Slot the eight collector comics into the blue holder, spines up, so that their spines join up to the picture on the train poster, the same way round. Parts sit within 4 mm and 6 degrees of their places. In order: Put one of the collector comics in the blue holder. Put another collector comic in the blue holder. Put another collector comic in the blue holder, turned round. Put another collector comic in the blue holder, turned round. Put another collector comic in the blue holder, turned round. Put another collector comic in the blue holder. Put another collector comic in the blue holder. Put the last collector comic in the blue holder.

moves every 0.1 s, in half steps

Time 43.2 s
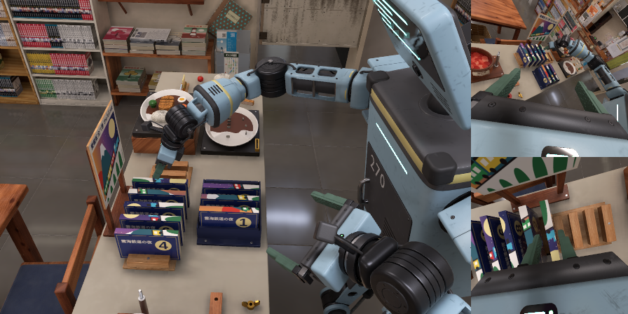C540 R442710479460592503505498600033e529644516 L523625357450542575564460566110e597642269

hold
hold
R501504499
R501510499
R500526500
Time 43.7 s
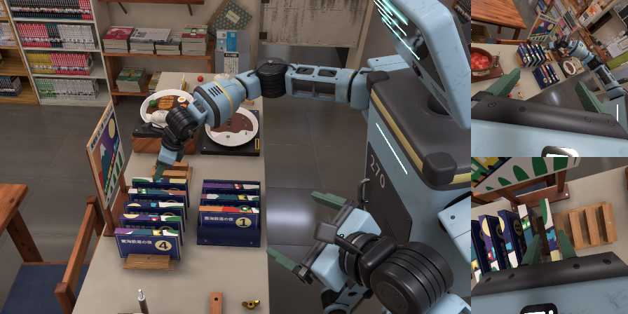C540 R442711479460592503505498600033e529645516 L523625357450542575564460566110e597642269

R500538500
R500544500
R500538500
R500526500
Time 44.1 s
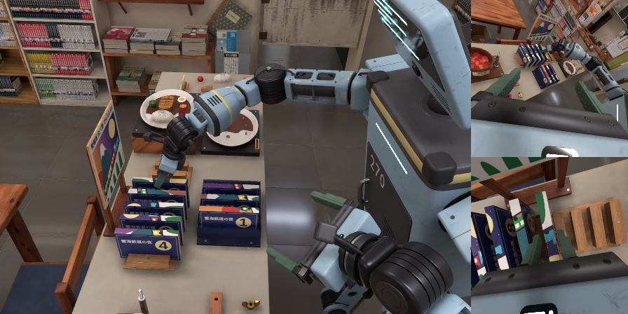C540 R442720479460592503504498600033e529649514 L523625357450542575564460566110e597642269

R500514500
hold
hold
R500500500500500500467
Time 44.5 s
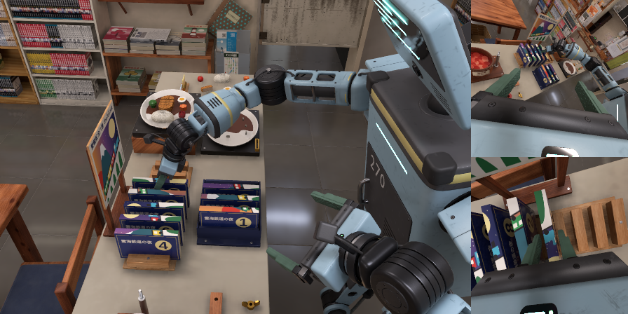C540 R442721479460592503504498600033e529650514 L523625357450542575564460566110e597642269

hold
hold
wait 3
R500496500
R500488500
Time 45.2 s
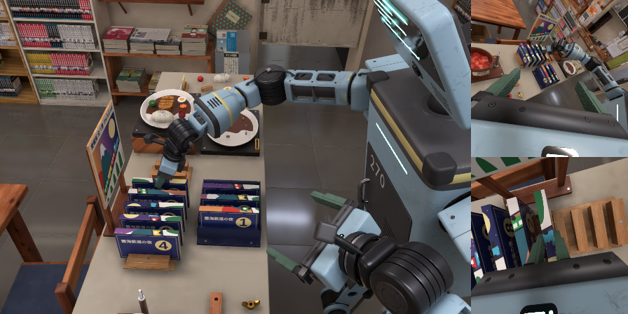C540 R442721479460592503504498600019e529650514 L523625357450542575564460566110e597642269

R500470500
R500448500
R500422500500498500500e502458514
R503406500500496500500e502450517
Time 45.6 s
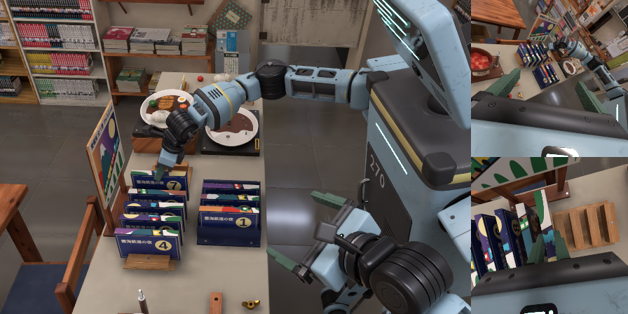C540 R442711479460592503504498600019e529644516 L523625357450542575564460566110e597642269

R508400501500486500500
R517408498500472500500
R528426499500452500500
R540448497500434500500
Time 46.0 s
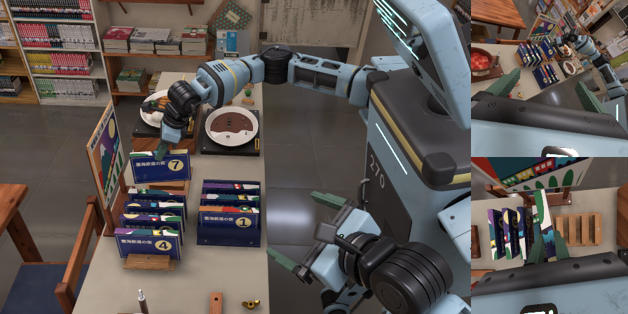C540 R445691479460592495483498598019e533636523 L523625357450542575564460565110e597642269

R550470499500422500500
R554484498500414500500
R558496499499410499500
R561500499499410499500
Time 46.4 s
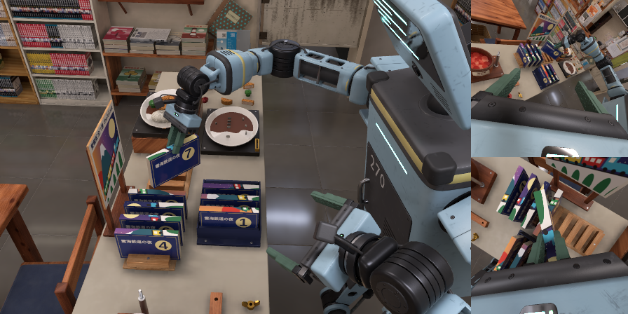C540 R457687478472592472428500570019e539637532 L523625357450542575564460565110e597642269

R562498501500410500500
R562500501500408500500e508502509
R562500504499408499500e501500501
R562500507499408499500
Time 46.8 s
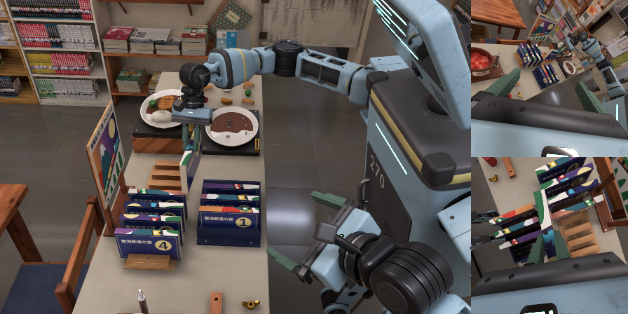C540 R471687479497592460400501509019e542638534 L523625357450542575564460566110e597643269

R560500508500410500500
R562502509500410500500
R562500509500408500500
R562500512500408500500
